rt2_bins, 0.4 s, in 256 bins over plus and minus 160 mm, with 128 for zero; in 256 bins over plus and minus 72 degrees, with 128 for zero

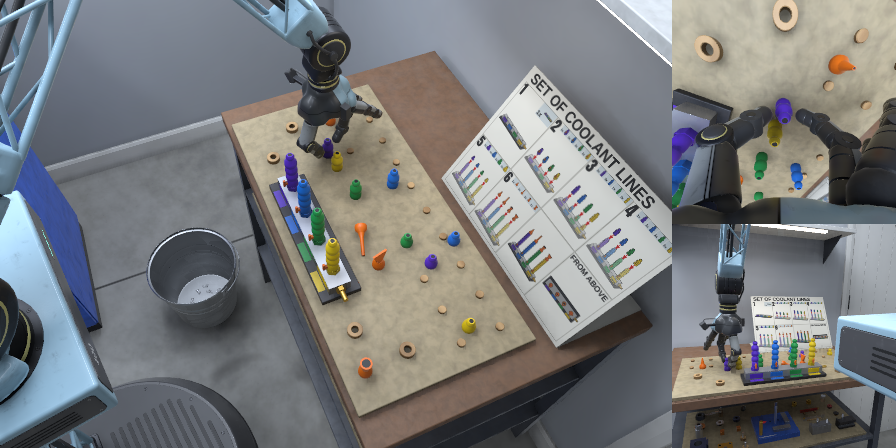R 727 247 56, 5 2 -100, 97 22 5, 32, tips 0 -28 176, 30 124 157, 0 26 179, -30 124 157. Base. Camera 298 -450 957, 30 47 -83, 84 -54 0

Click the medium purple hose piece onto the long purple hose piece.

0 128 128 128 128 128 128 218 128 132 128 128 128 128 128 124 128 128 128 128 128 128 128
